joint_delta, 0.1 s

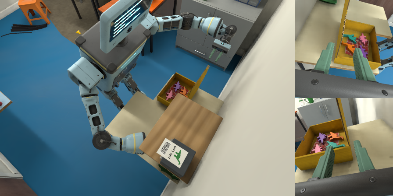R joints 81 39 -80 81 -25 47 -98, 527 -60 915, 0 98 -20, 100 0 -1, 37. L joints 87 62 -58 59 -43 98 -91, 522 415 1032, 0 -88 -47, -100 0 0, 36. Torso joints 446. Base. Camera 639 -453 1936, -30 35 -89, 80 59 -3

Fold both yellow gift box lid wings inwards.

R502495499499499497503503 L494505500516499485504503 B500500500
